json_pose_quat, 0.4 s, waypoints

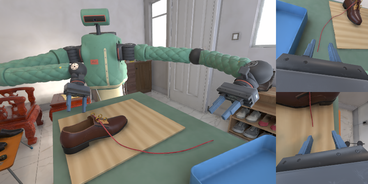R 699 -14 73, 62 4 -79, 58 -70 42, 60. L 884 549 110, 28 -77 -57, -94 -34 0, 40. Base. Camera 1297 260 344, -95 3 -32, 5 100 -5
{"right": {"position": [0.699, -0.014, 0.073], "rotation": [0.110, 0.868, 0.374, 0.307], "gripper": 0.060}, "left": {"position": [0.884, 0.549, 0.110], "rotation": [0.265, 0.727, -0.508, 0.379], "gripper": 0.040}, "base": [0.000, 0.000, 0.000]}

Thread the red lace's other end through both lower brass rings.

{"left": {"position": [0.907, 0.490, 0.097], "rotation": [0.265, 0.727, -0.507, 0.379], "gripper": 0.017}}
